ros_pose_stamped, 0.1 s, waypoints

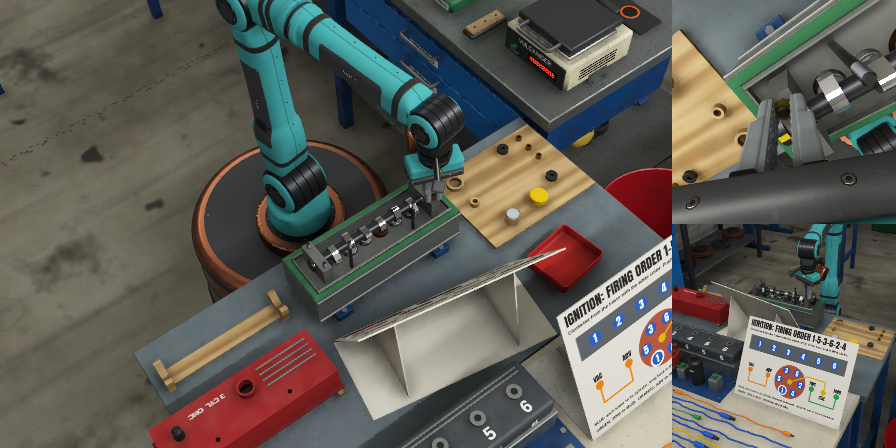R 549 54 163, 0 0 -100, -40 -92 0, 12. Camera 1324 -681 1553, -49 31 -81, 61 79 -7
pose: {position: {x: 0.5489, y: 0.0544, z: 0.1628}, orientation: {x: 0.979, y: -0.205, z: 0.001, w: 0.001}}
gripper: {position: 0.0120}

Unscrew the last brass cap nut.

pose: {position: {x: 0.5490, y: 0.0547, z: 0.1641}, orientation: {x: 0.978, y: -0.207, z: 0.001, w: 0.001}}
gripper: {position: 0.0260}
